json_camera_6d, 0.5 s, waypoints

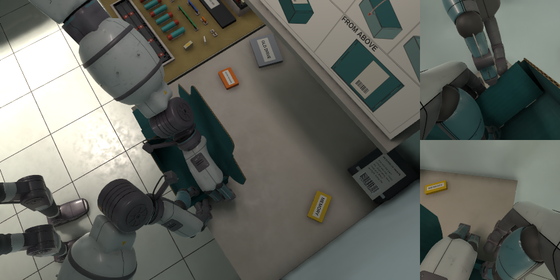R -29 153 848, 26 -28 92, 53 84 10, 17, tips 21 39 153, 30 77 154, 6 77 154. L 23 128 915, 36 39 85, -47 -71 53, 34, tips 22 -34 151, 30 -86 153, 6 -90 154. Base. Camera 934, -6 -33 -94
{"right": {"position": [-0.029, 0.153, 0.848], "rotation": [0.806, -0.463, -0.370, 0.530, 0.842, 0.102], "gripper": 0.017, "thumb": [0.021, 0.039, 0.153], "index": [0.030, 0.077, 0.154], "middle": [0.006, 0.077, 0.154]}, "left": {"position": [0.023, 0.128, 0.915], "rotation": [-0.806, 0.588, 0.065, -0.473, -0.707, 0.525], "gripper": 0.034, "thumb": [0.022, -0.034, 0.151], "index": [0.030, -0.086, 0.153], "middle": [0.006, -0.090, 0.154]}, "base": [0.000, 0.000, 0.000]}

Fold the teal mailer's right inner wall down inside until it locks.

{"right": {"position": [-0.029, 0.154, 0.848], "rotation": [0.806, -0.463, -0.369, 0.530, 0.842, 0.102], "gripper": 0.017, "thumb": [0.022, 0.040, 0.153], "index": [0.030, 0.076, 0.154], "middle": [0.006, 0.077, 0.154]}, "left": {"position": [0.019, 0.121, 0.917], "rotation": [-0.804, 0.590, 0.072, -0.470, -0.706, 0.529], "gripper": 0.035, "thumb": [0.021, -0.031, 0.152], "index": [0.030, -0.085, 0.154], "middle": [0.006, -0.087, 0.154]}, "base": [0.000, 0.000, 0.000]}
